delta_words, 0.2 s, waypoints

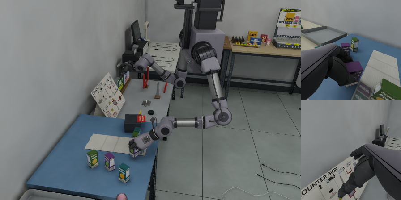R -203 765 1877, -70 71 3, -19 -23 96, 96, tips 15 -12 123, 26 105 124, 5 106 125, -16 106 122, -40 102 103. L -62 940 1229, -42 77 49, 76 0 65, 29, tips 15 -24 124, 22 -68 126, 5 -68 125, -12 -43 56, -28 -40 51. Base. Camera 1865, 1 47 88, 100 -3 0

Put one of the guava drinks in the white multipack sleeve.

R right 0 L left 3 up 1 away 12 cw 14 close 15t501489497i500506499m500505498r500499500l500500500
